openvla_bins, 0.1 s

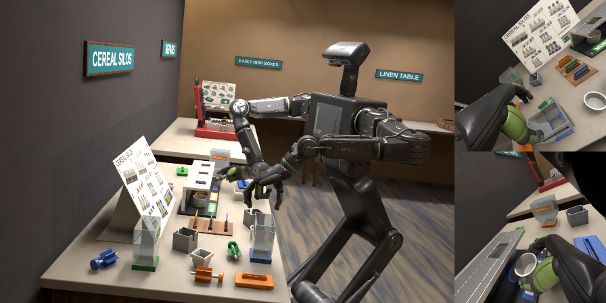R -42 118 1911, -92 38 8, -1 -23 97, 48, tips 15 14 124, 24 78 125, 7 76 125, -10 42 56, -22 41 51. L 110 161 1255, -11 97 23, 99 12 -1, 68, tips 15 -5 124, 24 -88 125, 6 -88 125, -10 -40 66, -22 -39 59. Base. Camera 605, 10 -97 -22

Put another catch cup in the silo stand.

128 129 128 128 128 128 87 128 128 128 128 128 128 128 128 128 128 128 128 128 128 128 128 128 128 128 128 128 181 128 128 128 128 128 128 128 128 128 128 128 128 128 128 128 128 128 128
